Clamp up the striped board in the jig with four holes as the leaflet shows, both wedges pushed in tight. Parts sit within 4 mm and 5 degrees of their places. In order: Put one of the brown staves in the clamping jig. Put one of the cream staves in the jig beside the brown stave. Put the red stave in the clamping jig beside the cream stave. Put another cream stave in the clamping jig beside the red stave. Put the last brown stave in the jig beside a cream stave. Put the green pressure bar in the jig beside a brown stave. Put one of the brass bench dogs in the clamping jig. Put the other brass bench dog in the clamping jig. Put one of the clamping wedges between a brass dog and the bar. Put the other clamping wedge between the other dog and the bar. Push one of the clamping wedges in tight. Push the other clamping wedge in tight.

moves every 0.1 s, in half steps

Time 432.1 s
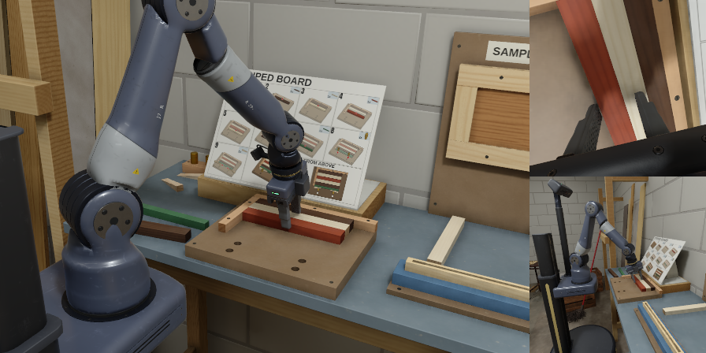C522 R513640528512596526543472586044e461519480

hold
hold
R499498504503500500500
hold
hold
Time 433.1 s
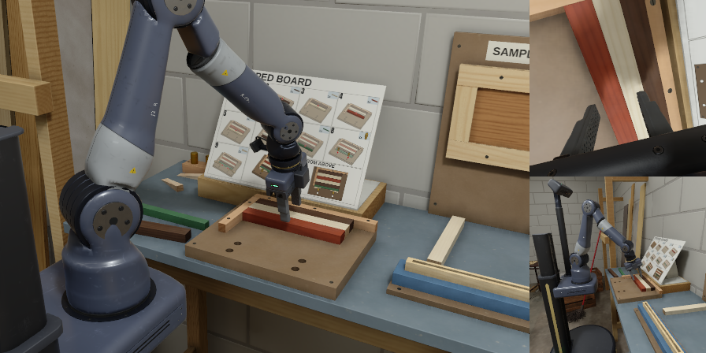C522 R512635526513596527544470585049e457517477

R568456483505538510500
R593470484505550512500
R600482485506554514500
R604486483506556514500
R604488483506554514500
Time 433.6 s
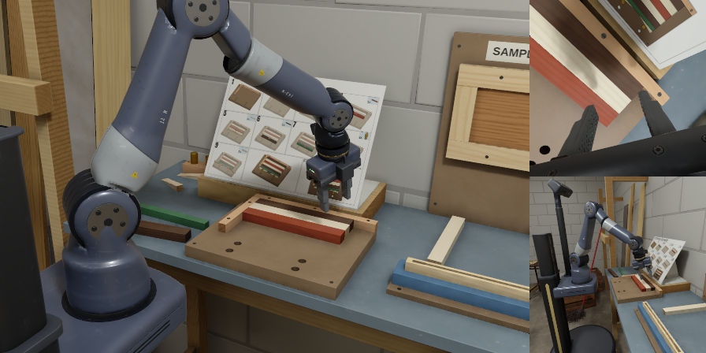C522 R536627522513596526579474555052e467521476

R603488484506554514500
R603488484506556514500
R600486485505554512500
R600486485505554512500
R601486483508556512500
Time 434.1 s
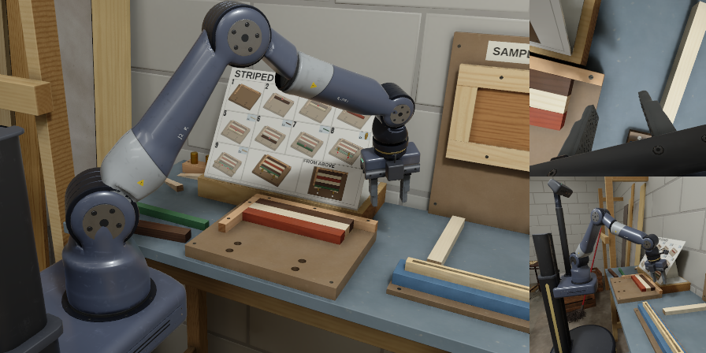C522 R567623518513596524599486501052e484532477

R604486483508556512500
R603484484505554512500
R598484486505554512500
R584486487505546510500
R566488489505536507500
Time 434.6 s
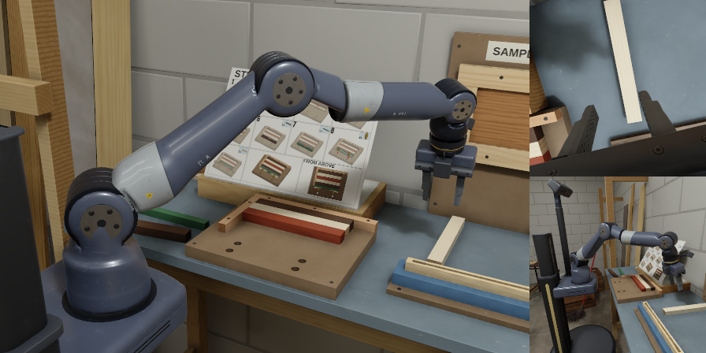C522 R592620514512597522590499456052e502552478

R537492495503520503500
hold
hold
hold
hold
hold
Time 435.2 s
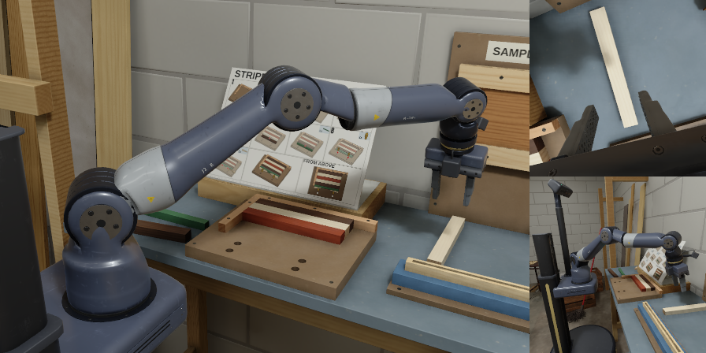C522 R595620514513597522587500451052e506558478

hold
R496496499
hold
hold
hold
R508540518500500500494
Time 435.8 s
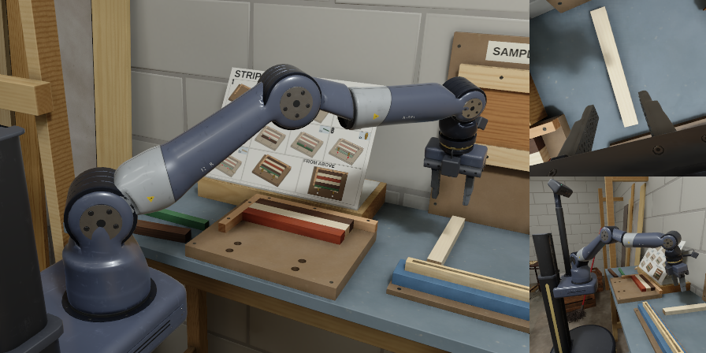C522 R595619514513597522587500451052e506557478

R517582534
R522600541
R522594538501502499500
R514582526
R506570514
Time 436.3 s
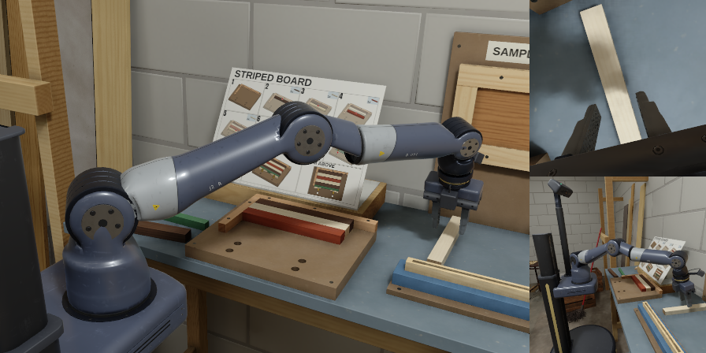C522 R600643523513597523587500450046e512576483

R502540507
R499518501
R499502499
R499498499
hold
R497498500500500500460
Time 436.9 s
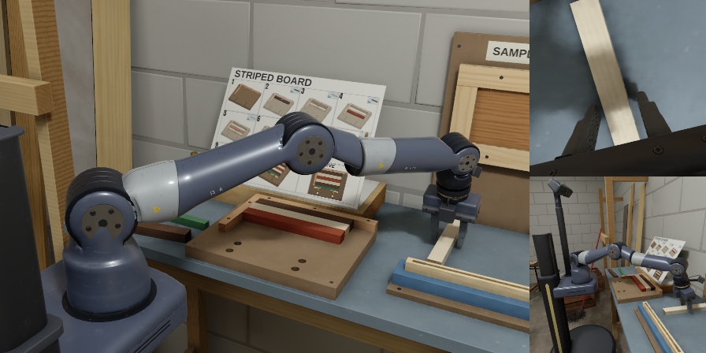C522 R601649524513596523587500450046e513580484

R497498500500500500460
R499498499500500500460
R499496499500500500464
hold
hold
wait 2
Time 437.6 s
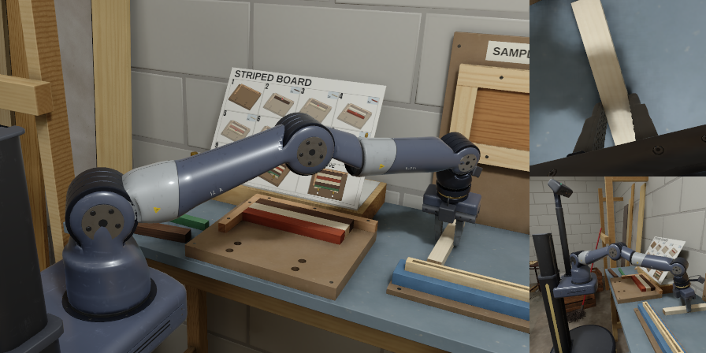C522 R601649524513597523587500450029e513580484

R499466499
R493434496500496500500
R467422483500484500500
R435430471499468499500
R408444458497456500500
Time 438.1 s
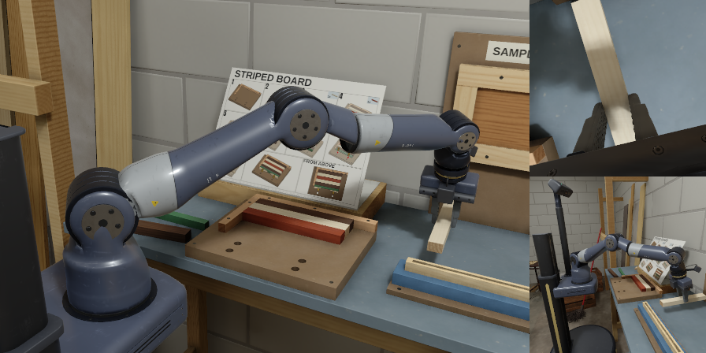C522 R596637522511597524591500458029e508564481

R392464449496446502500
R387474447496442502500
R385476451496442502500
R386480460496442502500
R386486468497444503500
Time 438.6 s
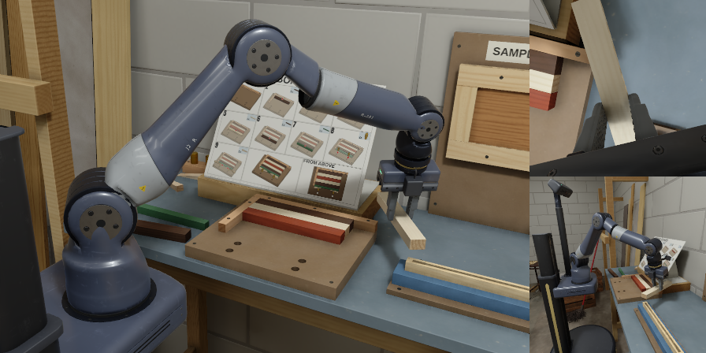C522 R565628508499597523599499513029e491537474

R386492481500442503500
R385498494500442503500
R386504508500442503500
R385508518500442503500
R385514526502442504500
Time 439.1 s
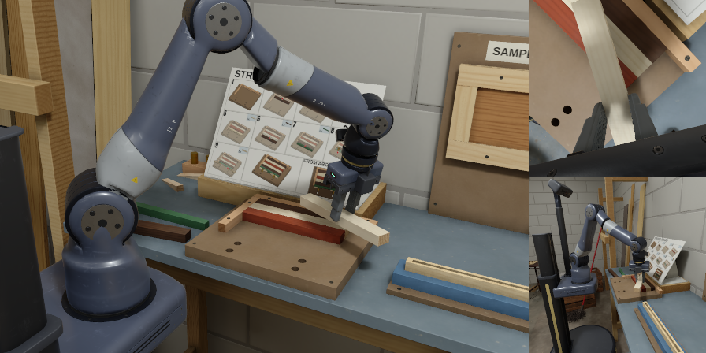C522 R534628507486597518579500562029e475525473

R386518532503442503500
R394516531504448504500
R407514526503454503500
R443508516501472501500
R481502507500490503500
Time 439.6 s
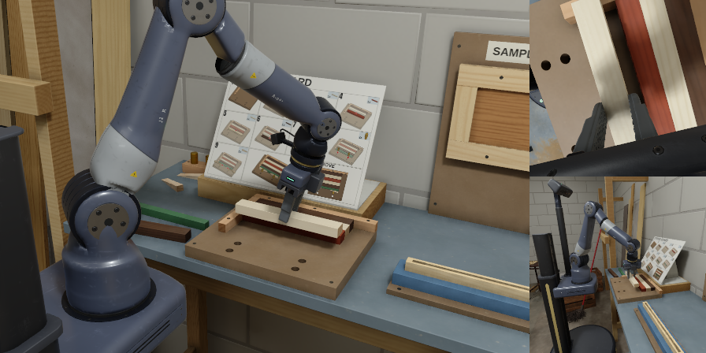C522 R509632514478597512545499589029e465520476

hold
hold
R499498499
hold
R500512500
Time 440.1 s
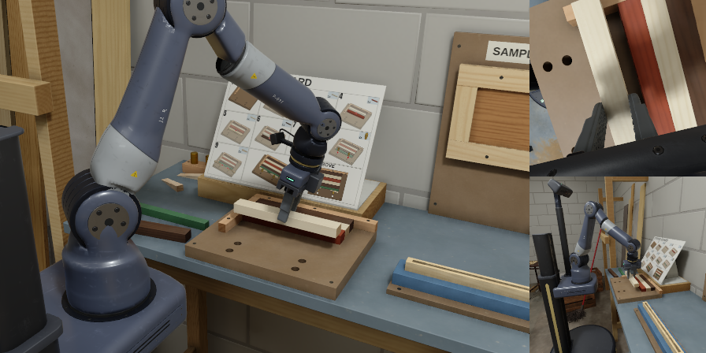C522 R509632514476596512545500589029e466521477

R500540500
R493550502
R488540505
R488522505
R493510502
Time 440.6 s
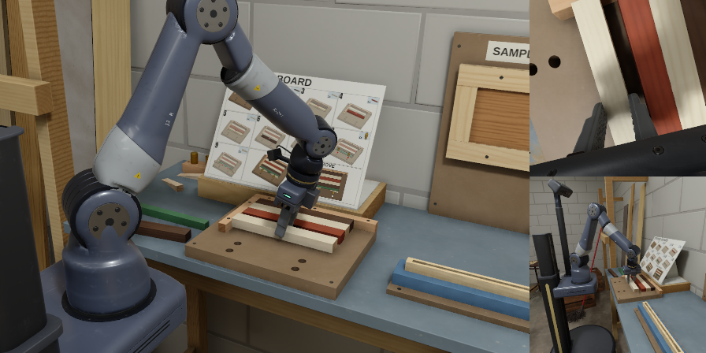C522 R508641515477596512545500589029e470523480

R493504502500500500514
hold
hold
hold
R500496497505500497500
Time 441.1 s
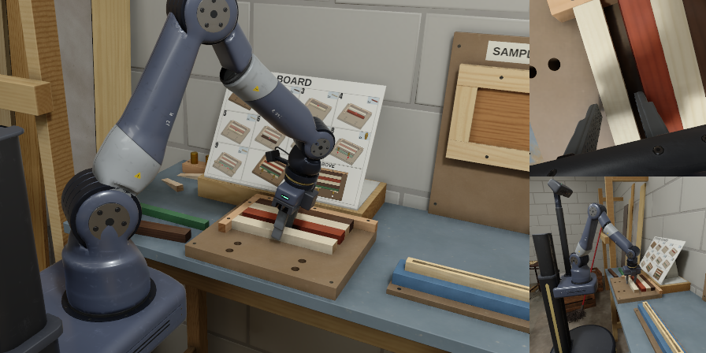C522 R507642515476596512545500589043e470524480

R500494497515500492500
R500490497521500489500
R497490497522500487500
R499490499525500487500
R500490497525502487500
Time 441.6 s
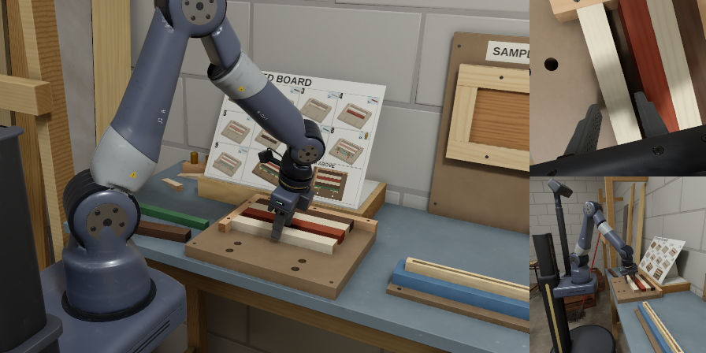C522 R507640515486594529544479588043e466520474

R502492504518502492500
R507496517508500497500
R511498526
R513500530
R508500524
